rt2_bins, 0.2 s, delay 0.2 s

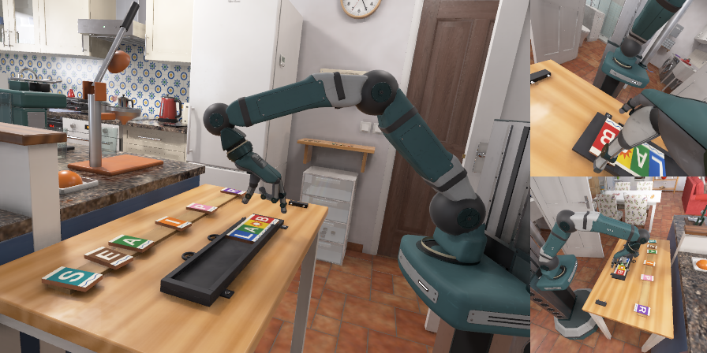R 514 -39 58, -5 -23 -97, -94 33 -2, 62, tips 15 -6 124, 15 99 125, 6 44 74. Camera 512 761 308, 1 -98 -22, -99 -3 10

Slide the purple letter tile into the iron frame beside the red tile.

0 136 110 128 105 101 76 94 128 128 128 128 128 128 128 128 128
